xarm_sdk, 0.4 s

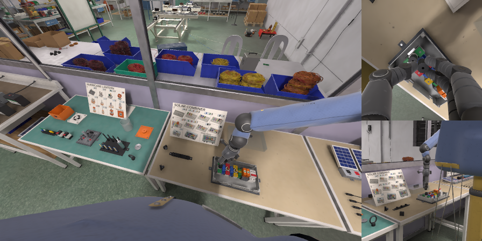R 502 -193 131, 1 -3 -100, 69 -73 2, 14, tips 0 -19 176, 15 16 177, -15 19 178. Base. Camera 132 12 908, 62 16 -77, 24 -97 0
arm.set_servo_cartesian([502.1, -193.3, 131.5, 178.6, 0.6, 43.4])
arm.set_gripper_position(78)
arm.move_thumb(0.0, -19.3, 175.5)
arm.move_index(15.2, 15.9, 177.3)
arm.move_middle(-15.2, 18.7, 177.9)
base.move(0.0, 0.0, 0.0)

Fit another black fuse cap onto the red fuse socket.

arm.set_servo_cartesian([481.5, -231.2, 115.0, 178.8, 1.2, 50.4])
arm.set_gripper_position(3)
arm.move_thumb(0.0, -13.3, 174.5)
arm.move_index(15.2, 10.9, 176.3)
arm.move_middle(-15.2, 11.7, 175.7)
base.move(0.0, 0.1, 0.0)
